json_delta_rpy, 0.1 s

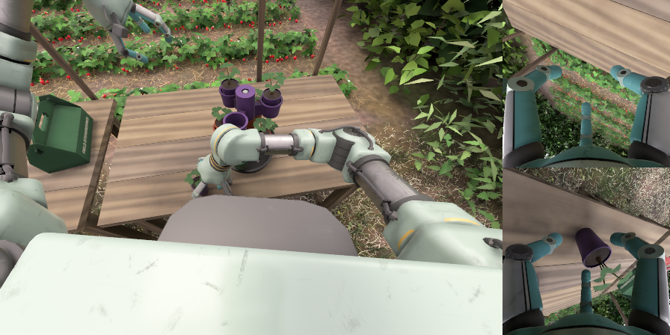R 338 173 56, -3 44 -90, -6 90 44, 81, tips 0 -49 147, 42 24 147, -42 24 147. L 607 309 349, 43 -26 -87, -75 44 -50, 81, tips 0 49 146, 42 -24 146, -42 -24 147. Base. Camera 93 7 612, 49 3 -87, 7 -100 0

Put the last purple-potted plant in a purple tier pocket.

{}
